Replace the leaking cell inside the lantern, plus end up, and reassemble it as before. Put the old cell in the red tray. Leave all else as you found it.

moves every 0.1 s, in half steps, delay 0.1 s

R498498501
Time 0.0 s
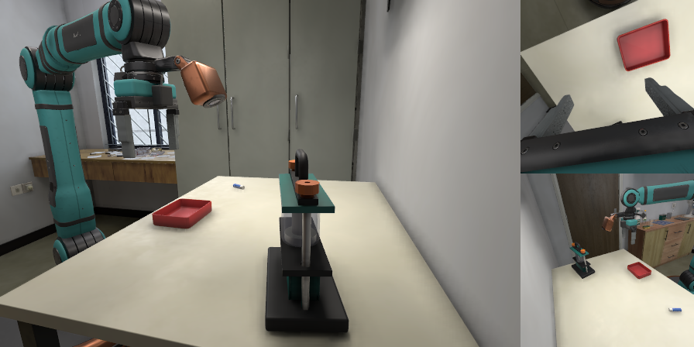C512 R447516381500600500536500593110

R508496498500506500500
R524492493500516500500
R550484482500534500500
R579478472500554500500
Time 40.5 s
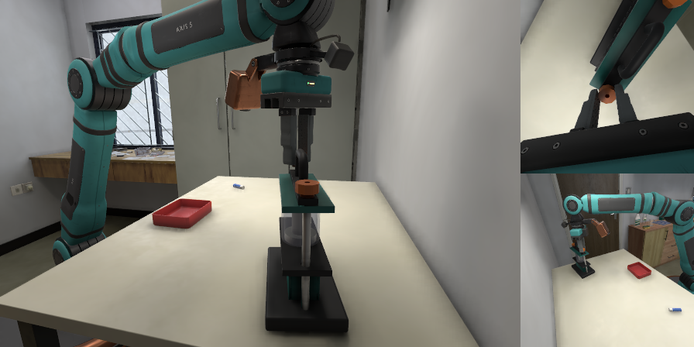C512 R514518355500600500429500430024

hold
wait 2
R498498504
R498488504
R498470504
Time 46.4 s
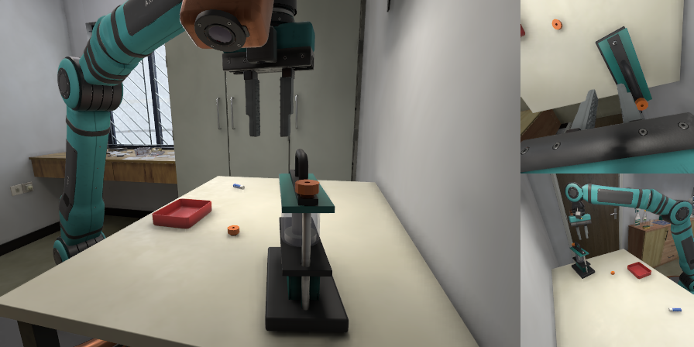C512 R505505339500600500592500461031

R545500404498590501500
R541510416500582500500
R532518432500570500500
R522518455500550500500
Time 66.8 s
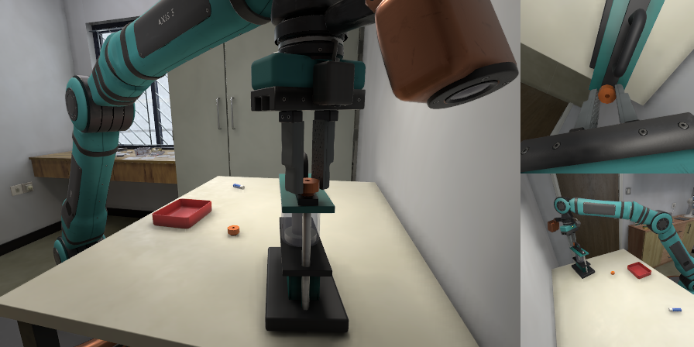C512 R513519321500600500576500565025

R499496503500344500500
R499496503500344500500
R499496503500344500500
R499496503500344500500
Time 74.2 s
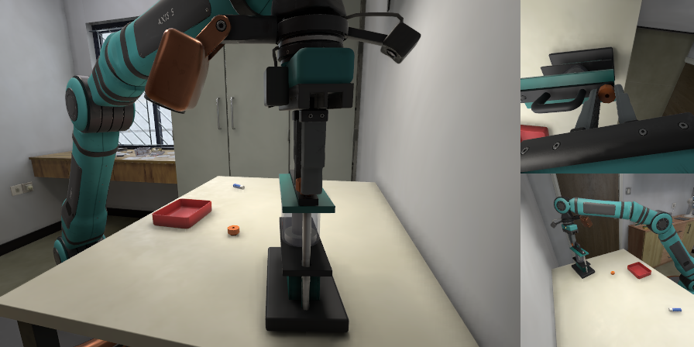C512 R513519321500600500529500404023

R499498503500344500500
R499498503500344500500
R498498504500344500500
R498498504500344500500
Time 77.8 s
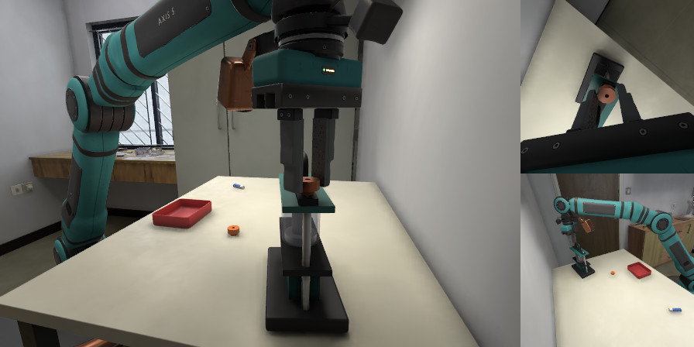C512 R513519321499600500411500454030

R499498503499650498500
R499496503499656498500
R499496503500656500500
R499496503500656500500
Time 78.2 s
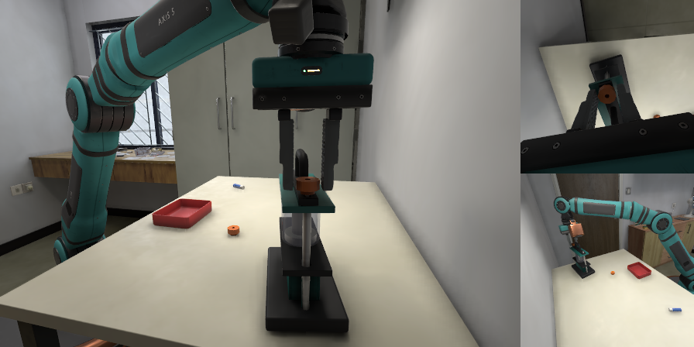C512 R513519321500600500402500521030

R499498503499656498500
R498498504499656498500
R498496504499656498500
R498496504499656498500
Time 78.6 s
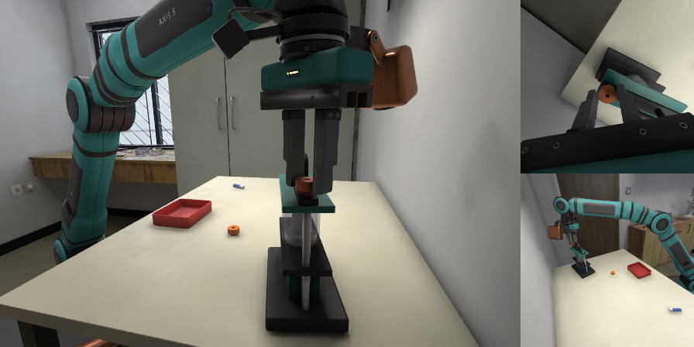C512 R513519321500600500450500587030

R499496503500656500500
R499496503498656501500
R499496503498656501500
R499498503498656501500
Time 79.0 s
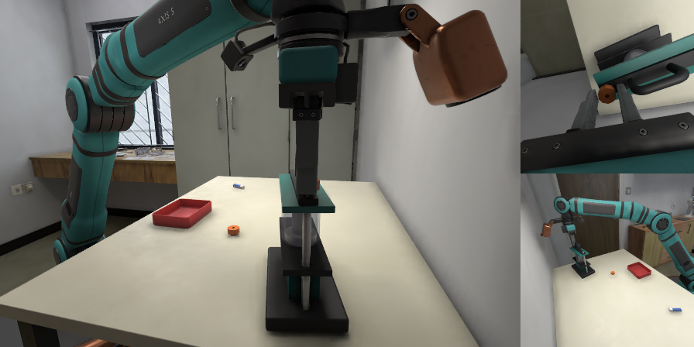C512 R513519321500600501531500595030

R499498503497656499500
R498496504497656499500
R498496504497656499500
R498496504500656500500
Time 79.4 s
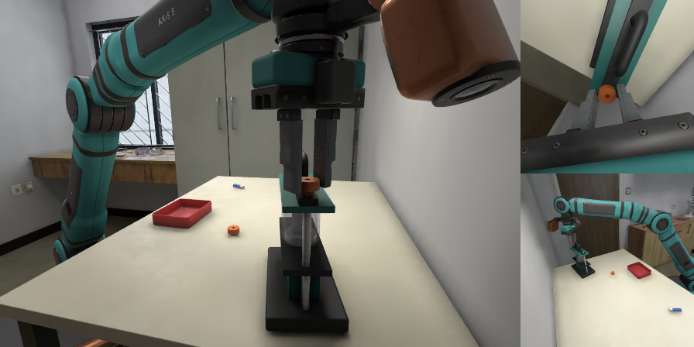C512 R513519321500600500595500531030

R499498503500656500500
R498498501500656500500
R499496503500656500500
R499496503500656500500
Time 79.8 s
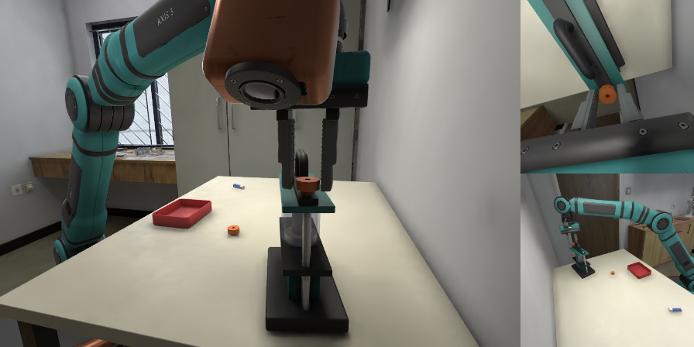C512 R513519321500600500587500450030

R499496503500656500500
R499498503500656500500
R499498503500656500500
R499496503500656500500
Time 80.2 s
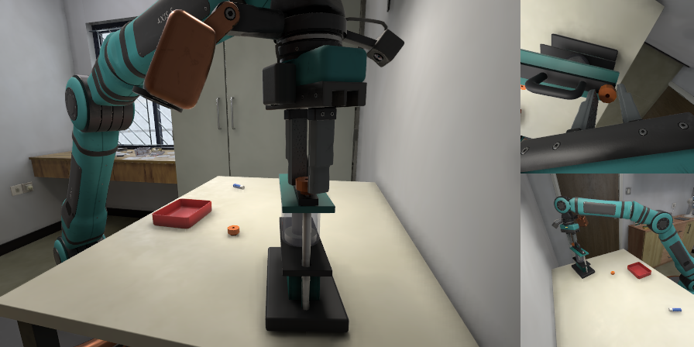C512 R513519321500600500521500402030

R499496503500630500500
R498496501500586500500
hold
hold
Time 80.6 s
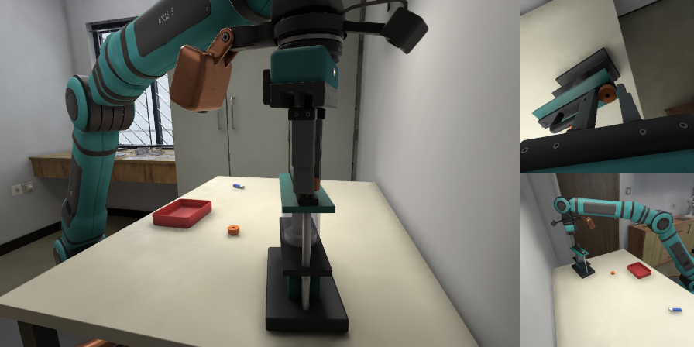C512 R513519321500600499457499410030

hold
hold
hold
R498498504500500500486
hold
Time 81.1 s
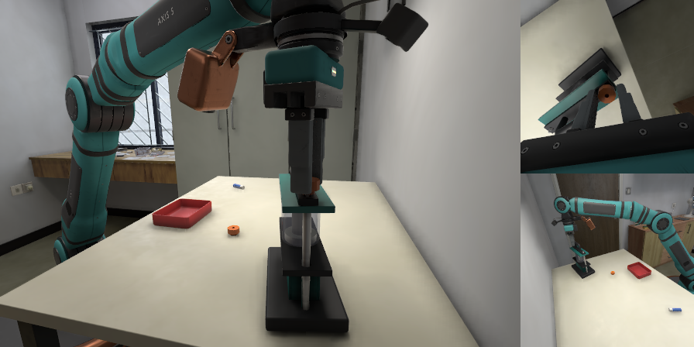C512 R513519321500600500454500411030

hold
hold
R499498503500476500500
R499496503501430502500
R499496503501388502500
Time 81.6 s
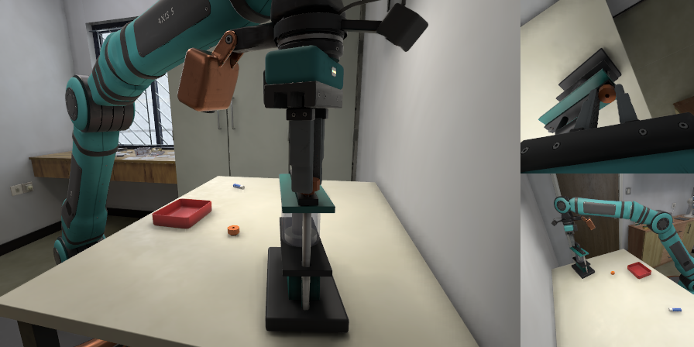C512 R513519321500600500458500409025

R498496504500360500500
R498496504500350500500
R498496504500346500500
R498496504500344500500
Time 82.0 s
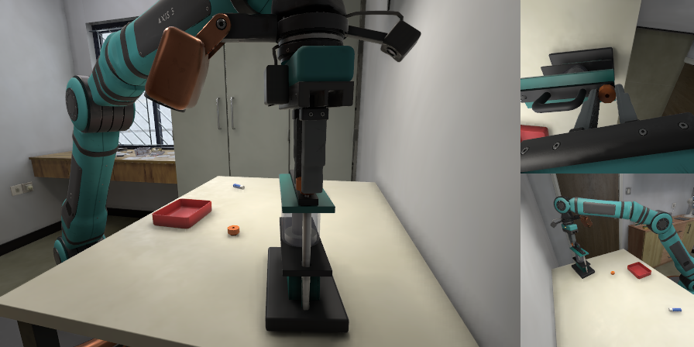C512 R513519321500600500529500404025

R498496504500344500500
R498496504500344500500
R498496504500344500500
R498496504500344500500
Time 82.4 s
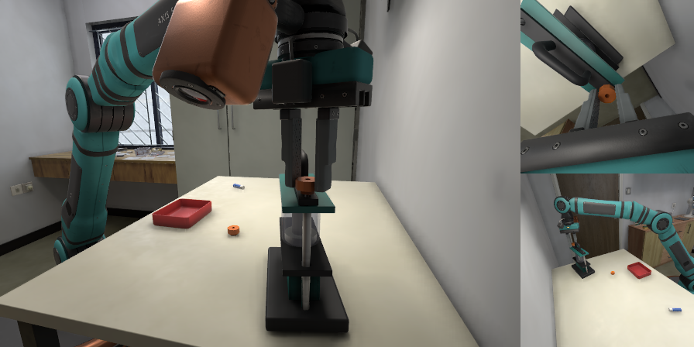C512 R513519321500600500590500457025

R498496504501344502500
R498496504501344502500
R498496504501344502500
R498496504500344500500
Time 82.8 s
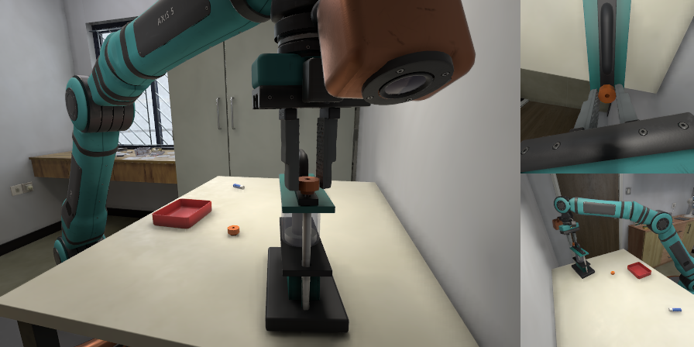C512 R513519321500600500592500538025

R498496504500344500500
R498496504500344500500
R498496504500344500500
R498496504500344500500
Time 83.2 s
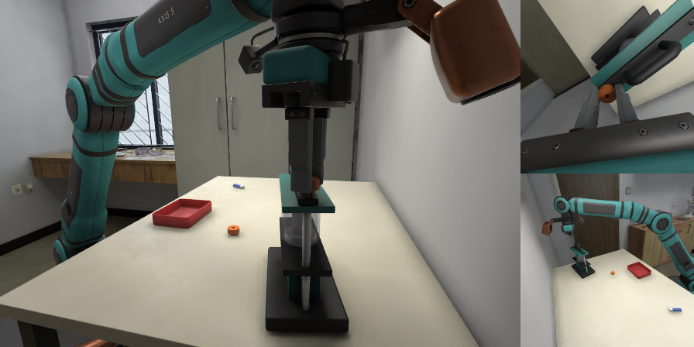C512 R513519321500600500534500594025

R498496504500344500500
R498496504500344500500
R498496504500344500500
R498496504500344500500
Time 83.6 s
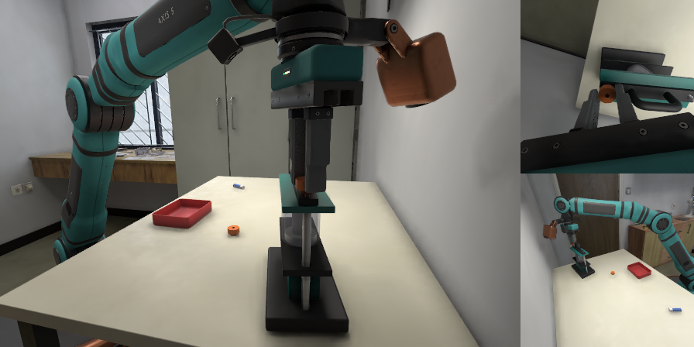C512 R513518321500600500453500588025

R499496503500344500500
R499494503501344502500
R499494503501344502500
R499494503499344503500
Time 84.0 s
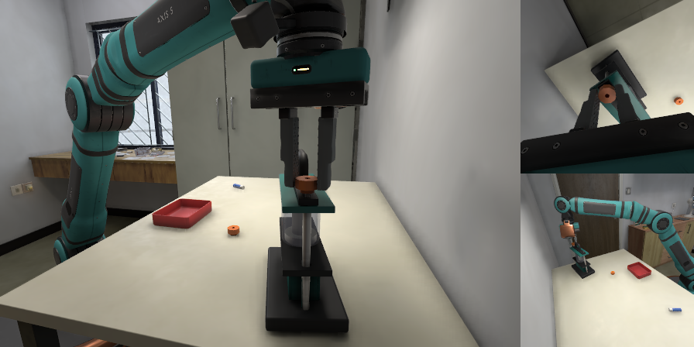C512 R513518321500600500403500524025

R498494501498344501500
R498494504500368500500
R498496504500414500500
hold
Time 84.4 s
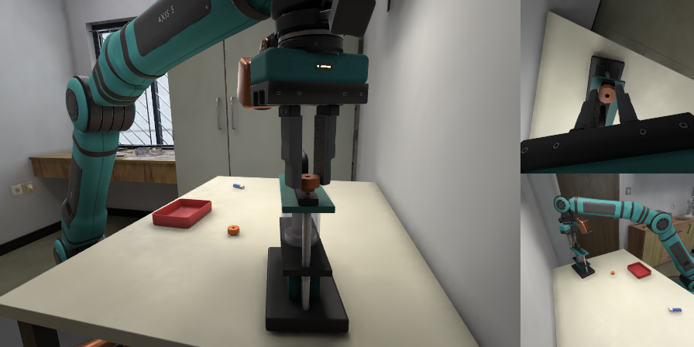C512 R513518321500600500411500454025

R499498503
hold
R499496503500498500500
hold
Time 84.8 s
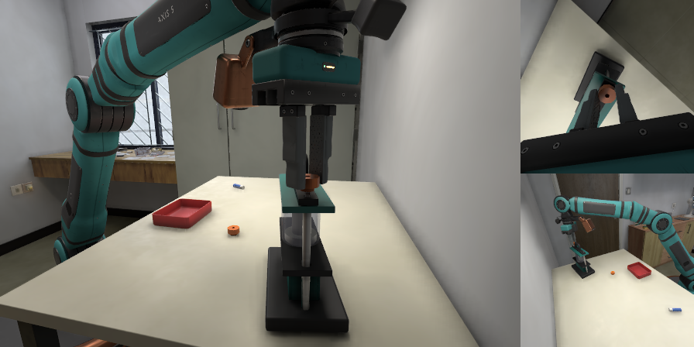C512 R513518321500600500421500439025

hold
hold
R498482501
R496470500
R487466494500506500500
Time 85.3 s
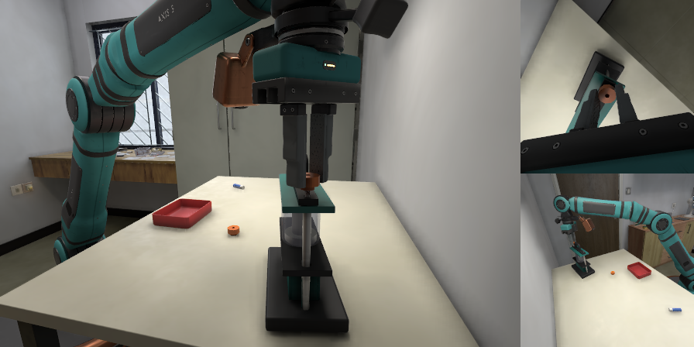C512 R513516321500600500421500438025

R471472487500514500500
R441492479500528500500
R414512476500540500500
R388534483498550501500
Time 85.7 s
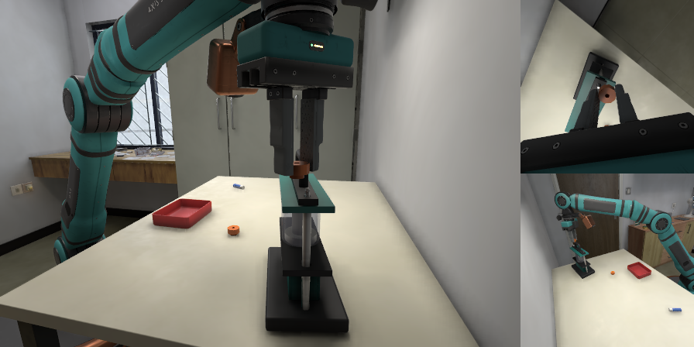C512 R508514319500600500416500445025

R375550492498556501500
R371564506498560501500
R373574517500562500500
R378582525500562500500
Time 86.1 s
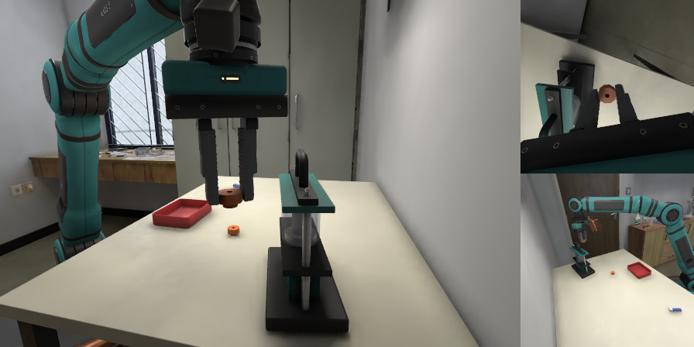C512 R487524318500600500403500476025

R384588536500562500500
R391594543500562500500
R402600551500562500500
R418604553500560500500
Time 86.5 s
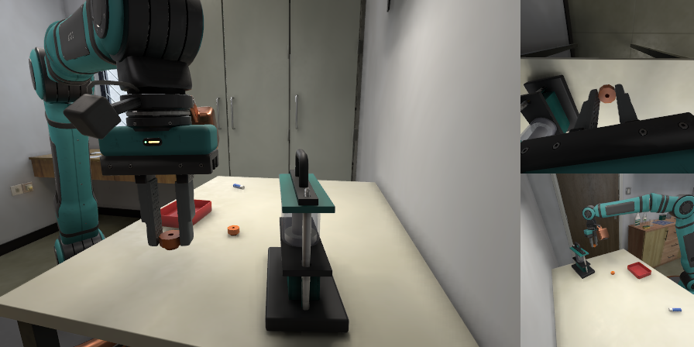C512 R470538324500600500400500510025

R435606552500556500500
R455594542500546500500
R472578531500532500500
R485558518500520500500
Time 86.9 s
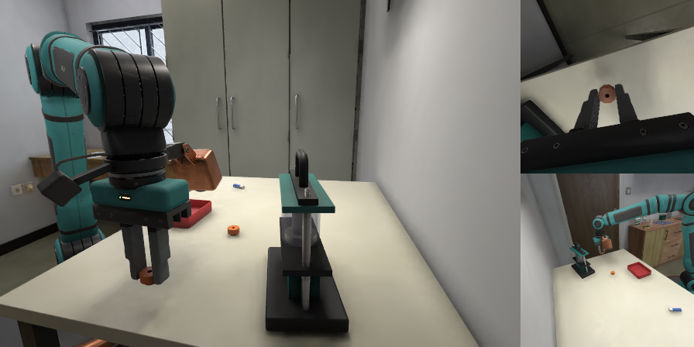C512 R462554330500600500407500536025

R493542511
R497526506
hold
hold
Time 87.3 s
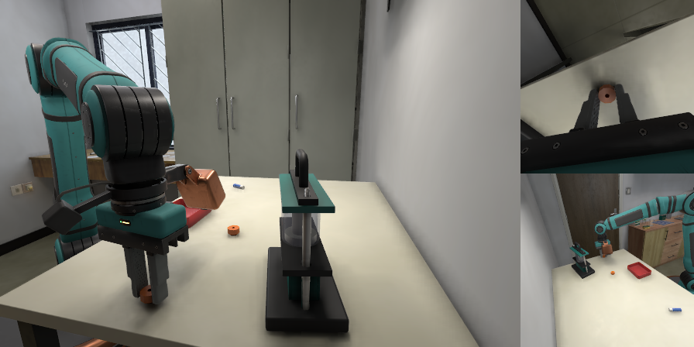C512 R461560331500600500408500540025

hold
R499498503500500500512
hold
hold
hold
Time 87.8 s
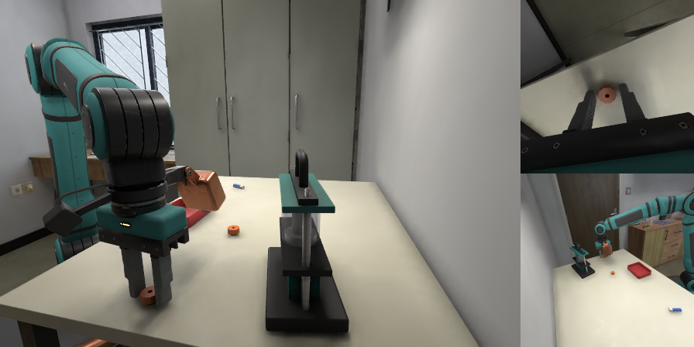C512 R461560331500600500408500540037

R498494501
R498480501
R501458502500498500500
R504426502499494498500
R511396503499488498500
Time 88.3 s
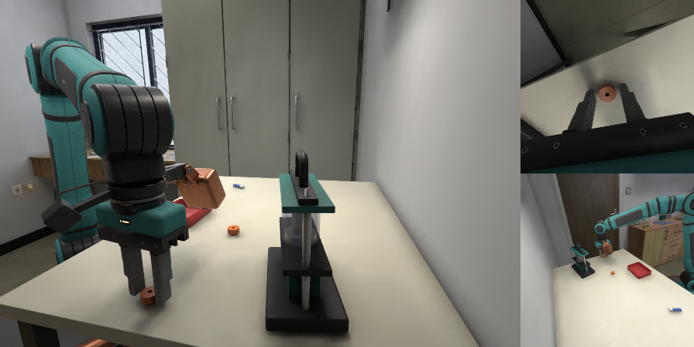C512 R461557331500600500408500540037

R519374505500484500500
R532362507500482500500
R546362508500482500500
R561364508500482500500
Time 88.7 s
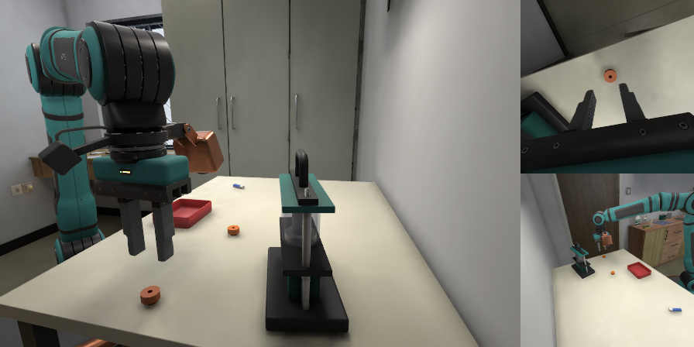C512 R464538332500600500405500532037

R578372510500482500500
R591382513500482500500
R606396514500480500500
R616408515500480500533
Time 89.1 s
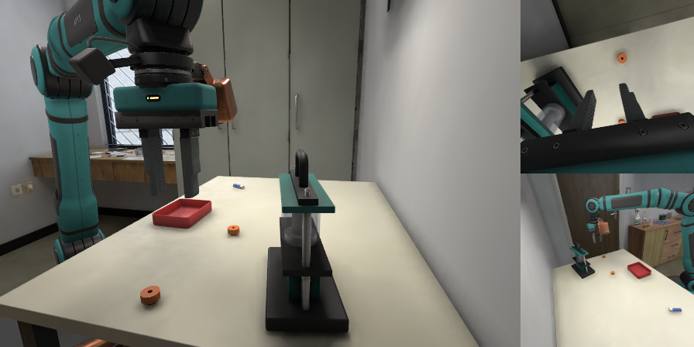C512 R476519333500600500403500523037

R627422516500480500500
R633438517500480500500
R636456518500482500500
R628474517500484500500
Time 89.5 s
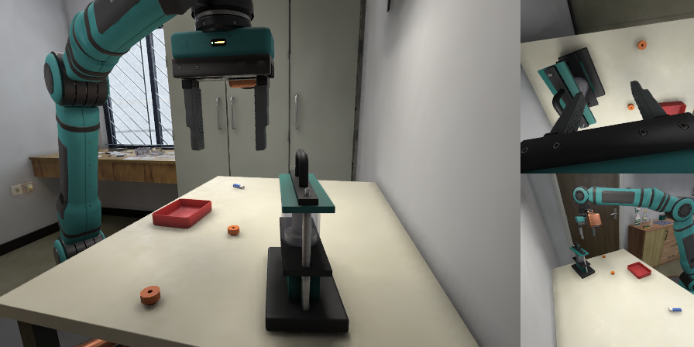C512 R495507334500600500401500512070

R606494514500486500500
R576510511499490498500
R546512508
R522506506499496498500
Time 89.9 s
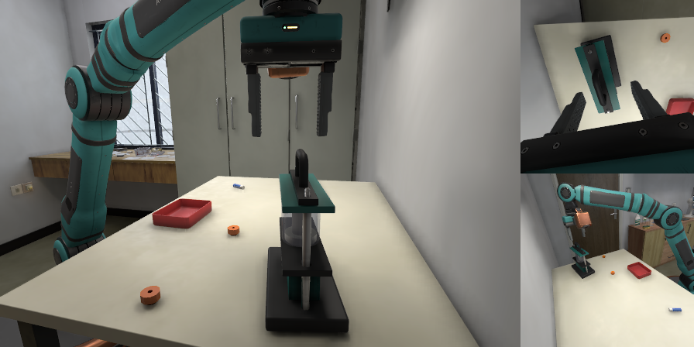C512 R511506336500600500400500505070

hold
hold
R499498503
hold
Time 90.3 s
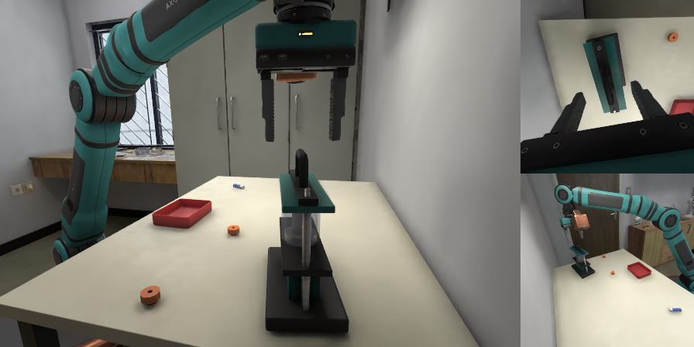C512 R513507336500600500400500504070

R498500504
R499512505
R500526507
R499548510
R499564510
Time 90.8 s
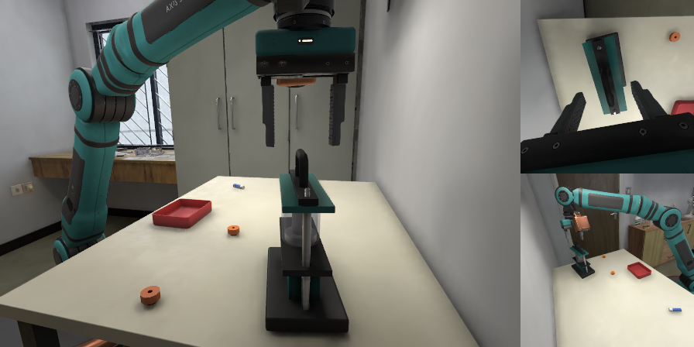C512 R513511337500600500400500504070

R499568510
R500562507
R499550505
R498540504
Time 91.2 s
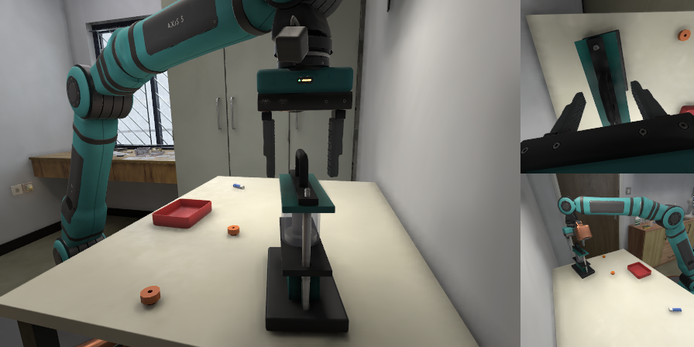C512 R513521337500600500400500504070

R499526503
hold
hold
hold
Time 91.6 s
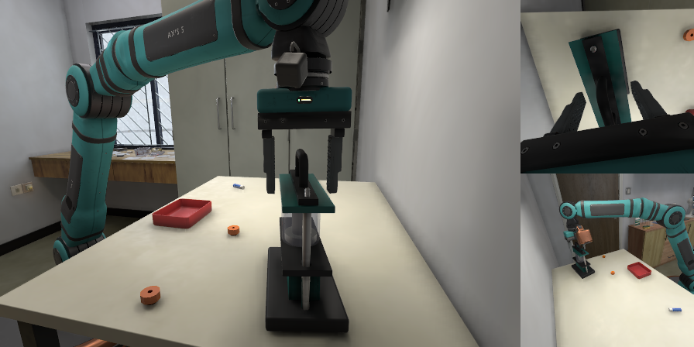C512 R513525337500600500400500504070

hold
R497498502500500500478
hold
hold
R499496503
